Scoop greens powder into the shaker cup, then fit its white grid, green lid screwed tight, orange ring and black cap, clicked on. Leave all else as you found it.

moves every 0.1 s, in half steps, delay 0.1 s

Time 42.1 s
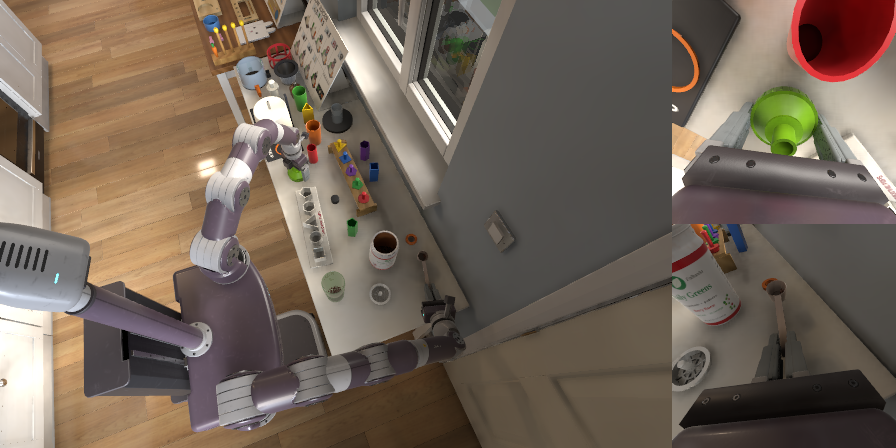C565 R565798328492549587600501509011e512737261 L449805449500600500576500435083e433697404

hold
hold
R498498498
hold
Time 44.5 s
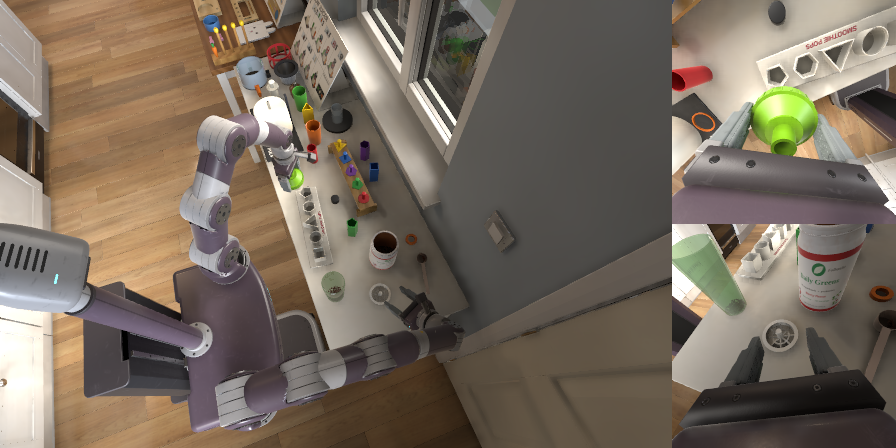C565 R531787317440557556568499573061e511717265 L450765411500600501456501410083e428655370

R487496492498490500500 L503456396498578500500
R495498497 L503456396498578500500
L502458401498576500500
L500464417498564500500
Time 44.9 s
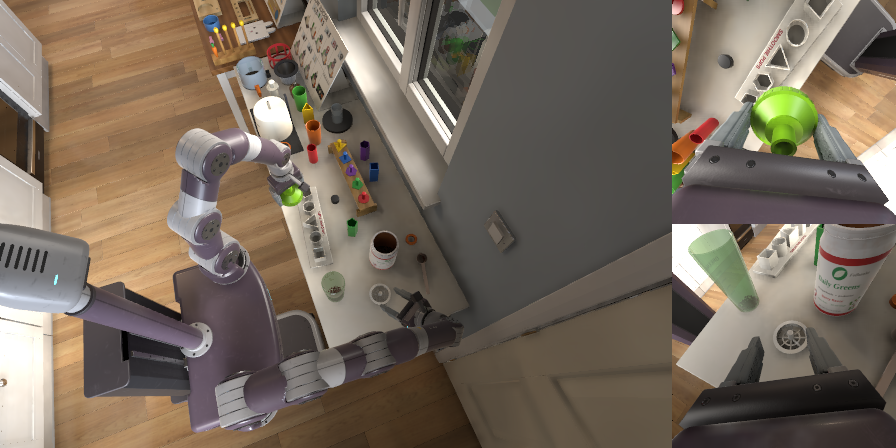C565 R530787316438558553565500576061e511717266 L451756391500600501415501447083e423646353

L499474439496546501500
L499486466496526501500
hold
hold
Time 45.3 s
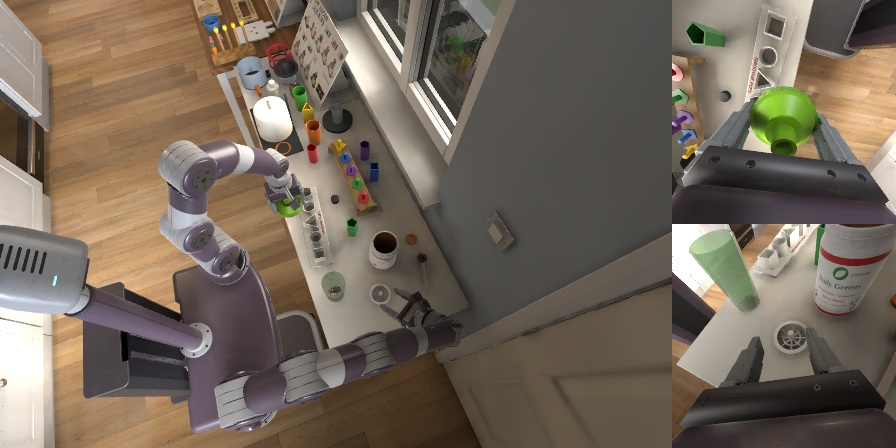C565 R530787316438558553565500576061e511717266 L451753383500600500406500467083e421644347

hold
hold
R489508510500500500468
R479520525
R468534541
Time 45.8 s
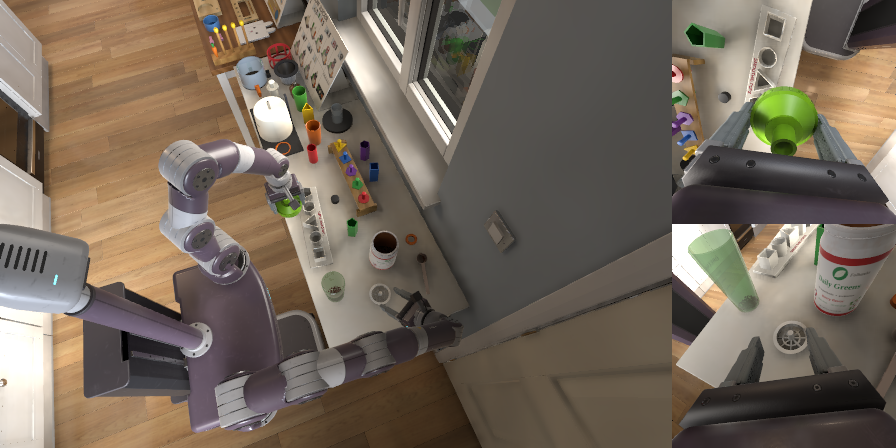C565 R529788317438558553565500576037e510718267 L451753382500600499406500467083e421644347

R462542546
R472542532
R488534514
R496526503
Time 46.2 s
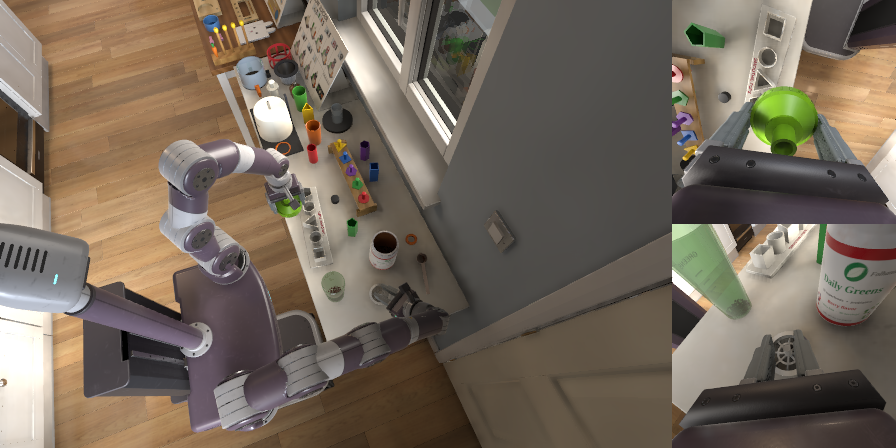C565 R523797325438558553565500576029e508723272 L451753383500600499406500467083e421644347

R498518498
R498508498
hold
hold
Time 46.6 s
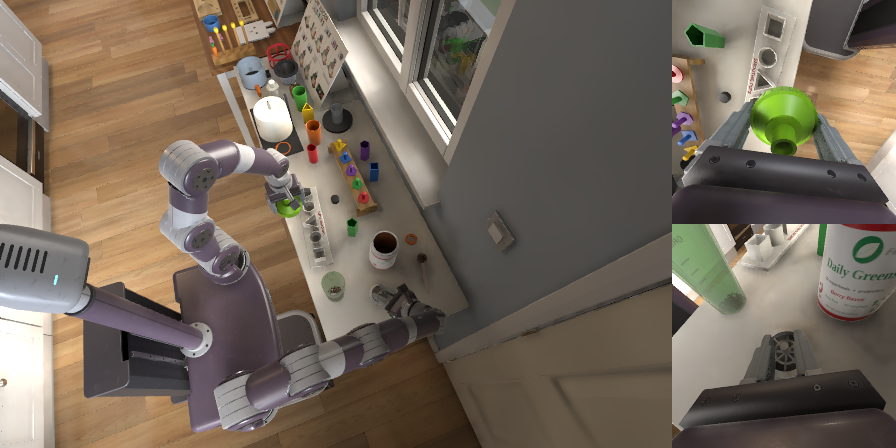C565 R523800325438557553565500576029e508726272 L451753383500600499406500467083e421644347

hold
R498498498500500500472
hold
hold
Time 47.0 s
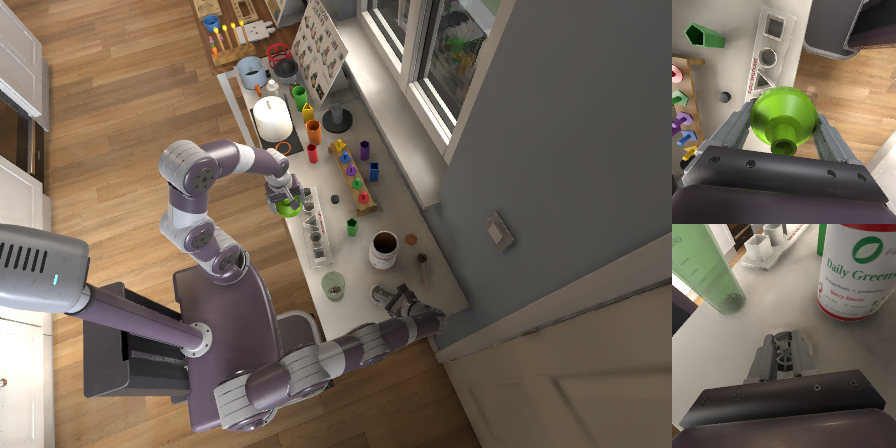C565 R522800325438558553565500576011e508726272 L451753383500600499406500467083e421644347

hold
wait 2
R500478498
R498454498500498500500
R495428497500492500500
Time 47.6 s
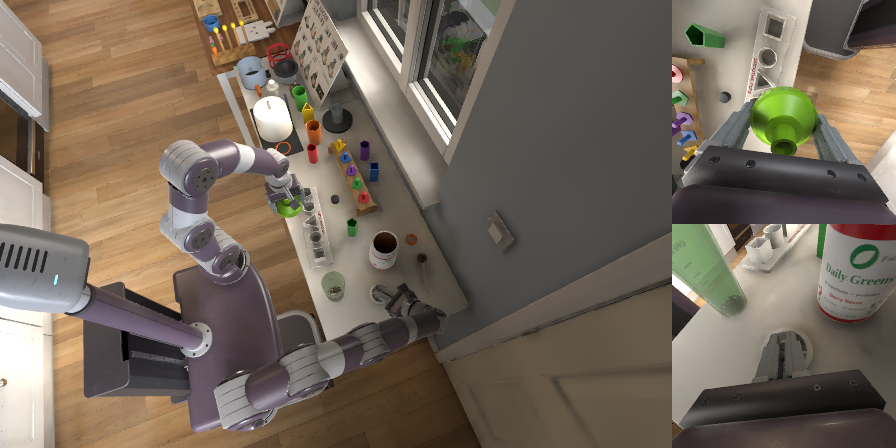C565 R523796325438558553565500576010e508721272 L451753383500600499406500467083e421644347

R491410495500486500500
R489398495500480500500
R485396494500478502500
R475398492500476502500
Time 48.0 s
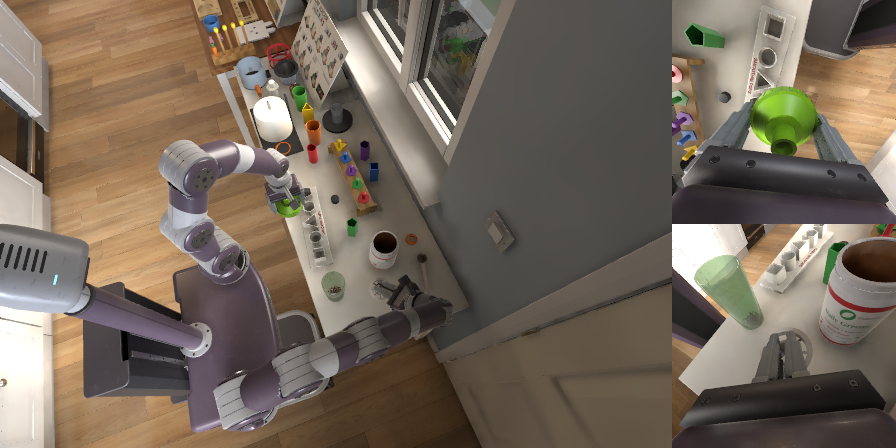C565 R521777325432558545556500583010e507707273 L451753383500600499406500467083e421644347

R460406486500476502500
R437428481500476502500
R420448479500476502500
R424468481500480502500
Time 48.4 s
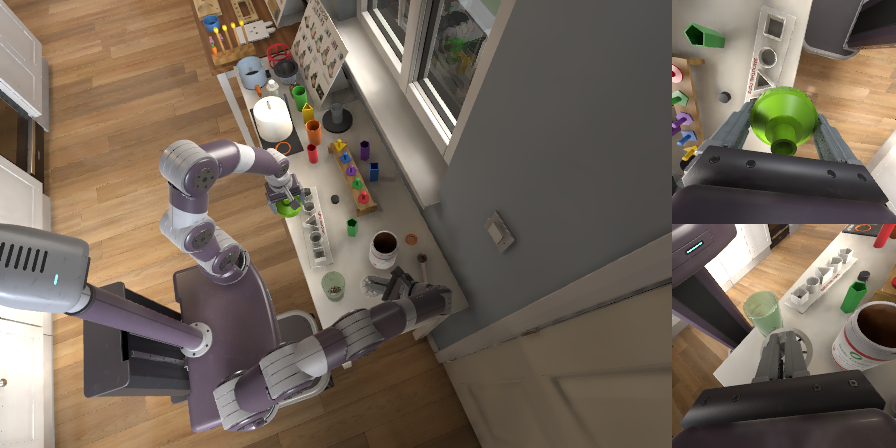C565 R509762321426558534541500591010e501692274 L451753383500600499406500467083e421644347

R441478484500486500500
R468490488500492500500
R487496494
hold
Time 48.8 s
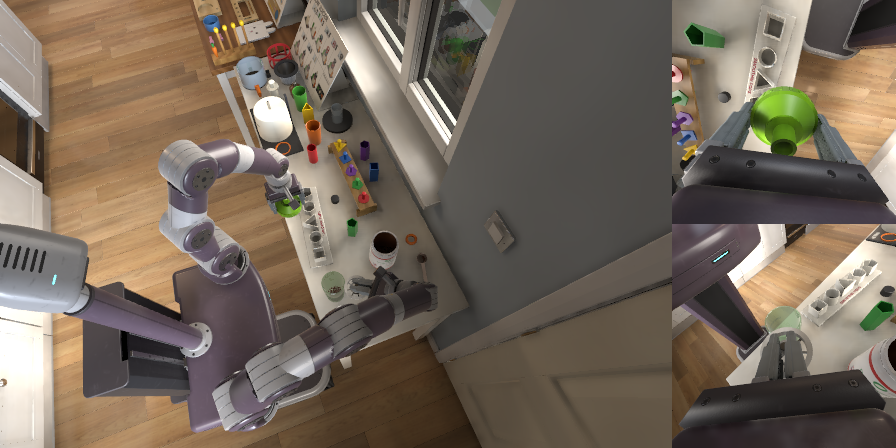C565 R501759319424558529535500594010e497687274 L451753383500600499406500467083e421644347

hold
hold
hold
hold
R482502505
